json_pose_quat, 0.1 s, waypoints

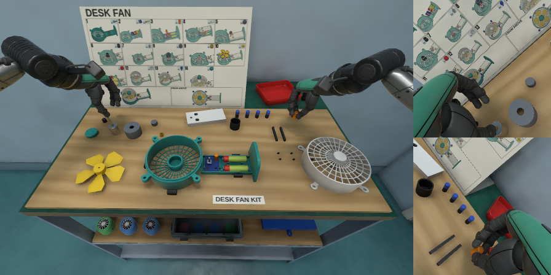R 573 -271 99, 0 -1 -100, 92 39 0, 3, tips 16 38 124, 24 57 125, 6 56 126, -10 42 57, -21 41 52. L 574 284 120, 0 -1 -100, -99 14 0, 34, tips 15 -22 125, 24 -71 126, 6 -71 125, -10 -40 66, -22 -39 60. Base. Head 0 40. Camera 149 0 469, 66 0 -75, 0 -100 0
{"right": {"position": [0.573, -0.271, 0.099], "rotation": [0.002, 0.554, 0.832, -0.003], "gripper": 0.003, "thumb": [0.016, 0.038, 0.124], "index": [0.024, 0.057, 0.125], "middle": [0.006, 0.056, 0.126], "ring": [-0.010, 0.042, 0.057], "little": [-0.021, 0.041, 0.052]}, "left": {"position": [0.574, 0.284, 0.120], "rotation": [0.002, 0.654, -0.757, 0.002], "gripper": 0.034, "thumb": [0.015, -0.022, 0.125], "index": [0.024, -0.071, 0.126], "middle": [0.006, -0.071, 0.125], "ring": [-0.010, -0.040, 0.066], "little": [-0.022, -0.039, 0.060]}, "base": [0.000, 0.000, 0.000], "head": [0.003, 0.698]}

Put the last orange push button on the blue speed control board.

{"right": {"position": [0.536, -0.208, 0.111], "rotation": [-0.002, 0.337, 0.942, -0.001], "gripper": 0.000, "thumb": [0.016, 0.046, 0.122], "index": [0.023, 0.054, 0.124], "middle": [0.006, 0.050, 0.123], "ring": [-0.011, 0.043, 0.056], "little": [-0.021, 0.042, 0.051]}, "left": {"position": [0.574, 0.284, 0.119], "rotation": [0.003, 0.655, -0.755, 0.001], "little": [-0.021, -0.039, 0.060]}, "base": [0.001, 0.000, 0.000], "head": [0.004, 0.694]}
